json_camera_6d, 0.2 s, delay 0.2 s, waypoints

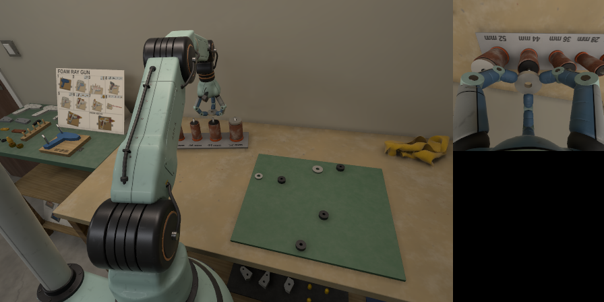R -58 -155 1052, 10 78 62, -81 -30 50, 39, tips 0 -28 133, 24 14 132, -24 14 132. Base. Camera 664, -9 -78 -62
{"arm": {"position": [-0.058, -0.155, 1.052], "rotation": [-0.572, 0.555, -0.604, -0.814, -0.297, 0.499], "gripper": 0.039, "thumb": [0.000, -0.028, 0.133], "index": [0.024, 0.014, 0.132], "middle": [-0.024, 0.014, 0.132]}, "base": [0.000, 0.000, 0.000]}

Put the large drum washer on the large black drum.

{"arm": {"position": [-0.055, -0.129, 1.073], "rotation": [-0.571, 0.557, -0.604, -0.815, -0.300, 0.495], "gripper": 0.025, "thumb": [0.000, -0.025, 0.131], "index": [0.021, 0.012, 0.131], "middle": [-0.020, 0.012, 0.131]}, "base": [0.000, 0.000, 0.000]}
